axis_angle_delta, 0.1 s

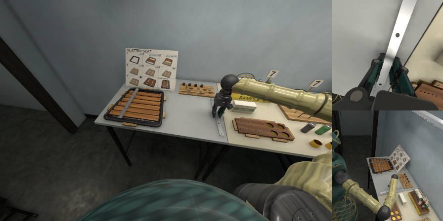R 543 -510 19, 0 0 -100, -39 -92 0, 24. Base. Head -18 45. Camera 128 -26 592, 67 -22 -71, -31 -95 0

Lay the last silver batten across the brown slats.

position: 0.0 0.0 0.3; gripper: 0.0
base: 0.0 0.0 0.0
head: 0.1 0.0
